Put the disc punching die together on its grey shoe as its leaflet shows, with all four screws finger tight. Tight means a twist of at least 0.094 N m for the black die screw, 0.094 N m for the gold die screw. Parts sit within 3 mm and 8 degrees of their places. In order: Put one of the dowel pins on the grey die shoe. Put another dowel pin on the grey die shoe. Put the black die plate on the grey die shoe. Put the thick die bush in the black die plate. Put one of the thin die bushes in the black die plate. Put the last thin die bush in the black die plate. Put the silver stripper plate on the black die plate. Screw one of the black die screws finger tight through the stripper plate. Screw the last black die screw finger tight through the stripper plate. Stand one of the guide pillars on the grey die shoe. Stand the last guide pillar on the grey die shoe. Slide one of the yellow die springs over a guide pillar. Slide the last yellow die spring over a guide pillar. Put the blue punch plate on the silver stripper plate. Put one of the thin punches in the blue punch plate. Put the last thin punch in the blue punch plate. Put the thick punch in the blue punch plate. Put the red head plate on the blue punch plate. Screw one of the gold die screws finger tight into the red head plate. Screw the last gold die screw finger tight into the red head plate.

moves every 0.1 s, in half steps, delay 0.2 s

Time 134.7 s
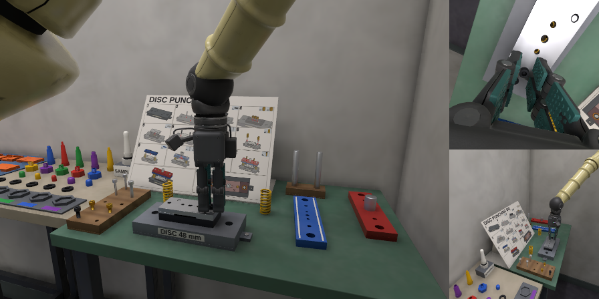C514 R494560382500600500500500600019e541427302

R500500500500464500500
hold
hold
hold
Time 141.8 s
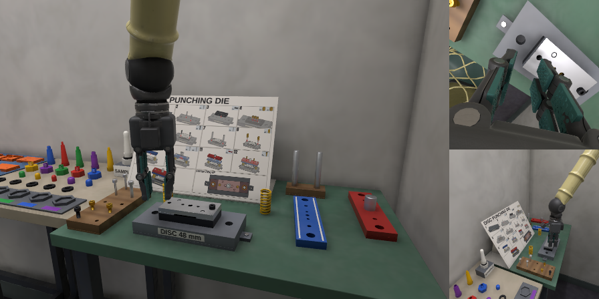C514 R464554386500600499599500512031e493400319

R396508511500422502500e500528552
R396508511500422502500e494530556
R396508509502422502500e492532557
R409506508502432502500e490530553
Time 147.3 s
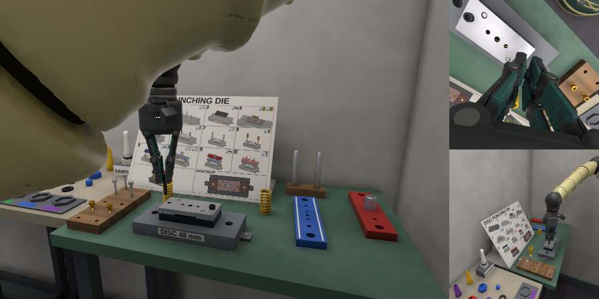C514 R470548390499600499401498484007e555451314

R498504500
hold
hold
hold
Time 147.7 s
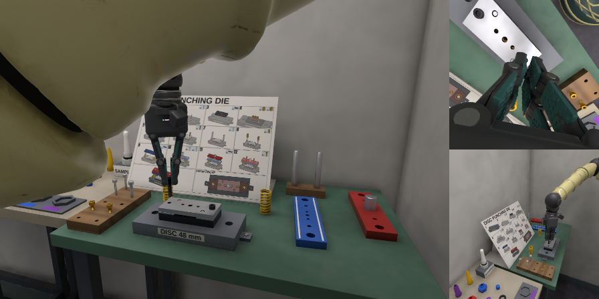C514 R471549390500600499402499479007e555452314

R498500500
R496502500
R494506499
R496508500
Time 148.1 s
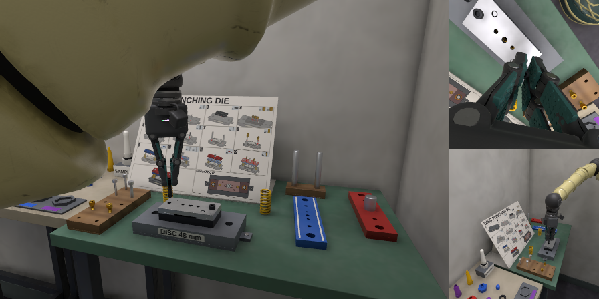C514 R471549390500600499402499479007e555452314

R498510498
R498510498
R498510500
R500510502
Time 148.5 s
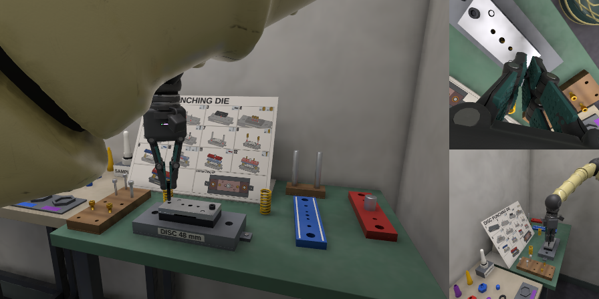C514 R471551390500600499402499479007e555452315

R500510500
R500510500
R498510500
R498510500
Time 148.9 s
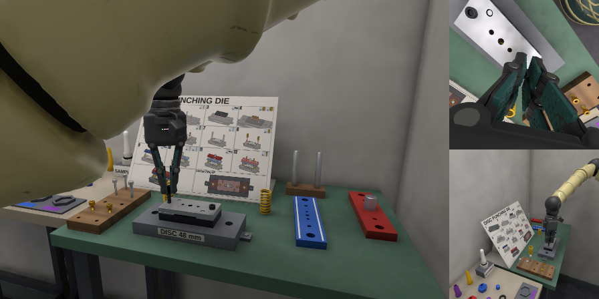C514 R471554390500600499402499479007e555453316

R498510498
R500510498
R500510500
R500510500
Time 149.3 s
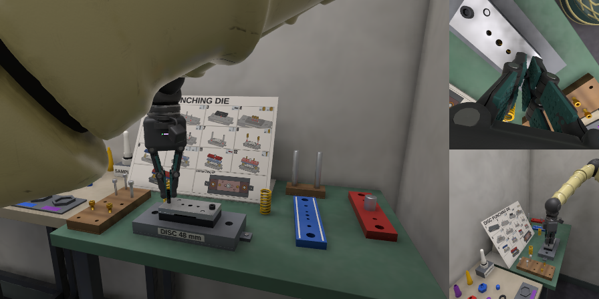C514 R471556390500600499402499479007e555453317

R498510500
R498510500
R500510500
R500510500
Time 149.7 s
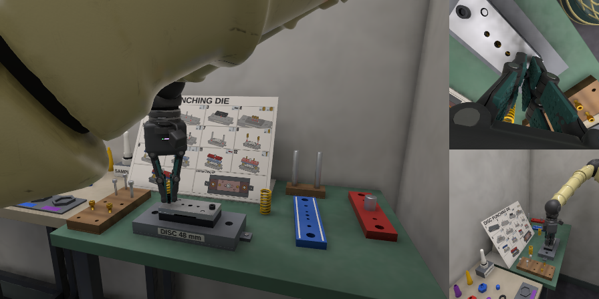C514 R471558390500600499402499480007e555454318

R500508500
R500500500
hold
hold
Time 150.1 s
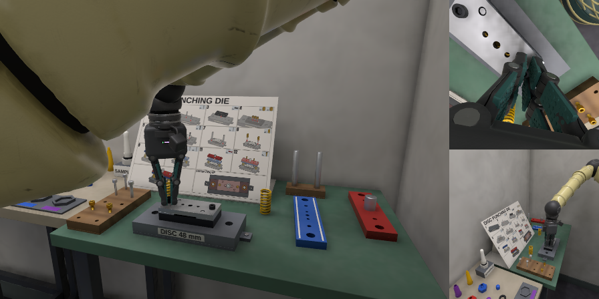C514 R471560390499600499402499480007e554454318

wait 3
R500500500500524500500
R500500500500550500500
R500500500500576500500e490482499
R498500500500596500500
R498500500500604500500e484472500
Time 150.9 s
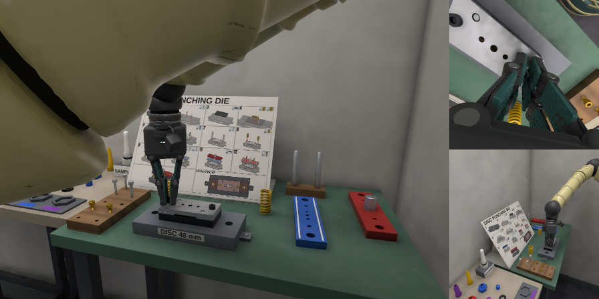C514 R471560390499600499400499504007e553452318

R498500500500604500500
R498500500500604500500
R498502500500602500500e476466501
R498502500500604500500
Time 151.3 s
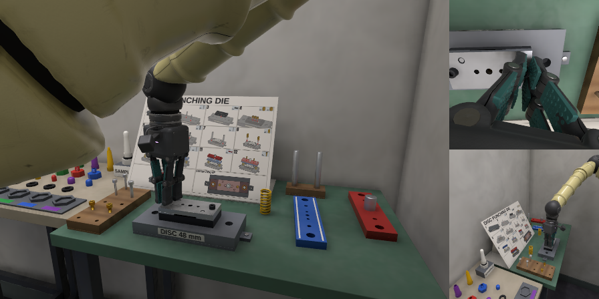C514 R471560390499600499425499566007e550447318

R498502500498604500500e471464505
R498502500498604500500
R498502500500606500500e461456506
R498502500500608500500
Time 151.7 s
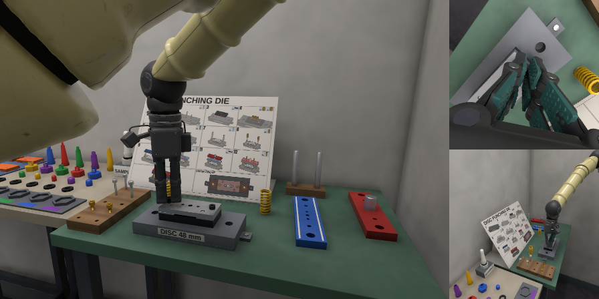C514 R471560390499600500502500600007e543436319

R498504500500610500500e451450509
R498504500498610500500
R496504500498610500500e436446511
R496504500498614500500
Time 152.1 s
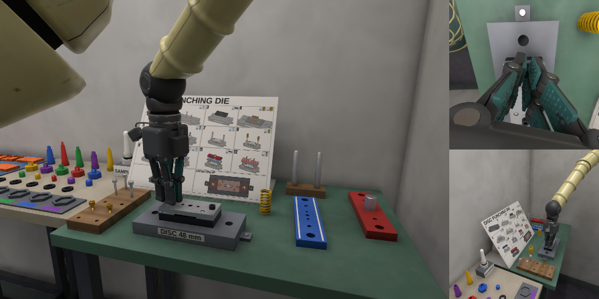C514 R471560390499600501567500574007e535428319

R496504500498616500500e418444515
R496504500498614500500e414446517
R496506498498614500500e407448518
R496506498498614498500e401452519
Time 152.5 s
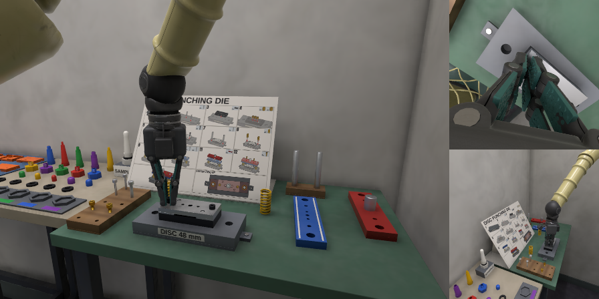C514 R471560390500600500600500499007e520416321

R496506498498616498500
R494506497498614500500
R494506497498614500500e401468521
R494506497498614500500
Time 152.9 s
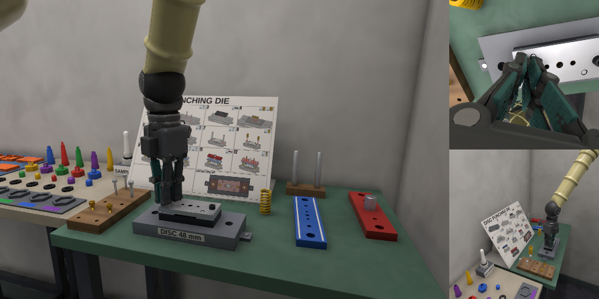C514 R471560390500600500564500423007e500405324

R494506497498614500500e407482520
R494506497498614500500
R494508497498616500500e409490522
R492508497498614498500e413494523
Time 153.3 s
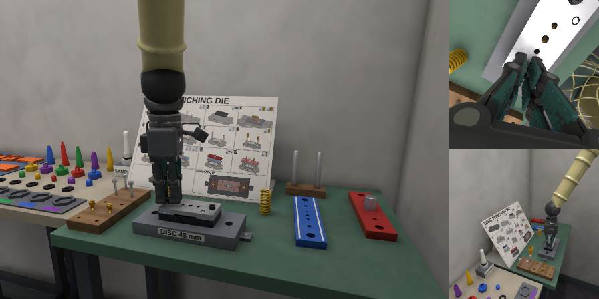C514 R471559390500600500484500401007e480399328

R492508497498614500500e415498521
R492508495498610500500e413504521
R492508495498590500500e407508524
R492508495498566500512e405512526
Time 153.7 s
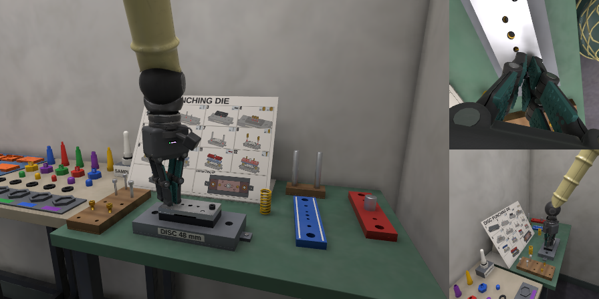C514 R472559390500600500414500448007e462397331

R492508497498536502500e436512519
Re473508511
R498504498498500500500
hold
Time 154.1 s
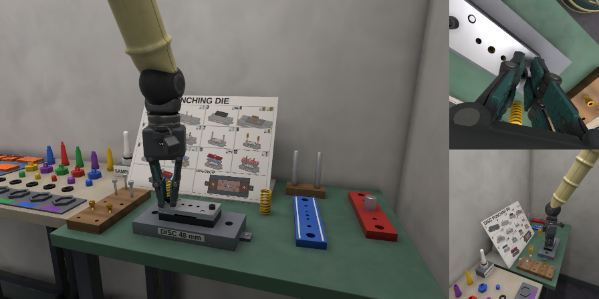C514 R471560390500600500400500497018e445398335

hold
R498504498498476502500
R498504498498448502500e547496495
R498504500500418502500
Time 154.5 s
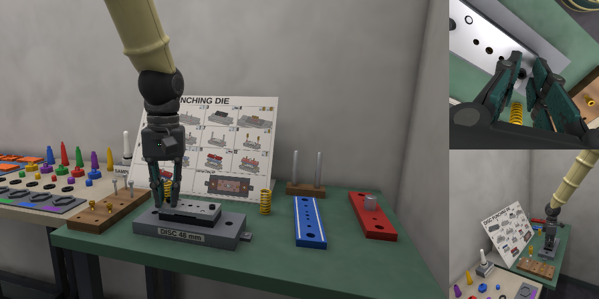C514 R471560390500600500400500495019e444399335

R498502502500396502500
R498502500500388502500e584498489
R500502502500386500500e586502487
R500500500500386500500
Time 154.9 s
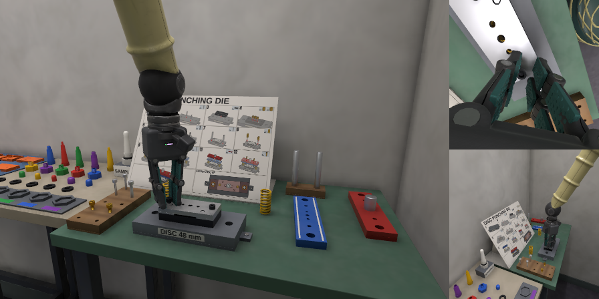C514 R471560390500600500423499436019e460397332

R498500500500386500500
R500500500500388502500e590512488
R500498500500388502500e598518487
R500498502500386500500
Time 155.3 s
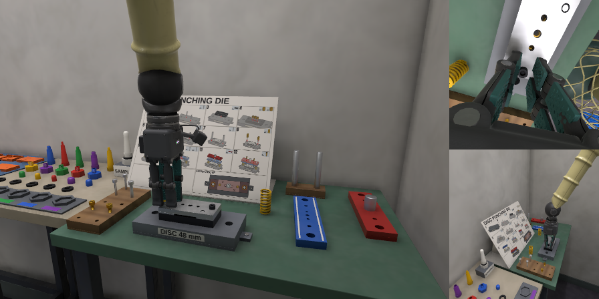C514 R471560390500600499487500401019e472398329

R500498500500388500500e594528484
R498498500500388500500
R502500500502388500500e602540483
R502500500502388500500
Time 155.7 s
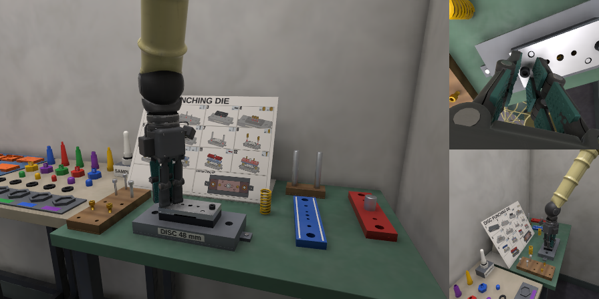C514 R471560390500600499566499425019e492403326

R500498502500388500500
R498498500500388500500e594556488
R498500500500388500500
R500500500500388500500e581562491
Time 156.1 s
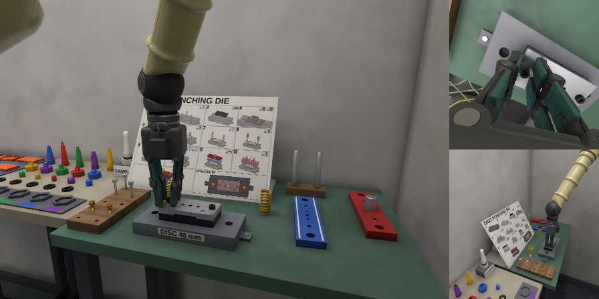C514 R471560390500600500600500500019e513412322

R500498502500386500500
R500500500500386500500e565558493
R500500500500386500500
R500500500500390500500e551554495
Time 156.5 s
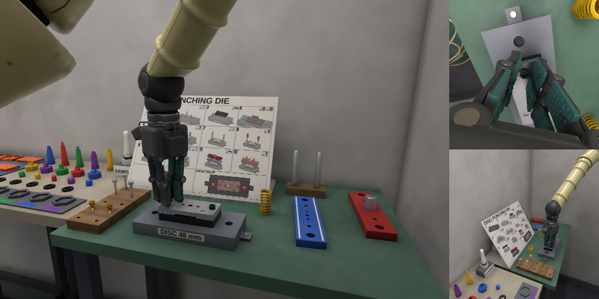C514 R471560390500600500566500575019e531425320

R498500500500394500500
R500500498500392500500e539548496
R500500500500392500500
R500500500500392500500e532542498
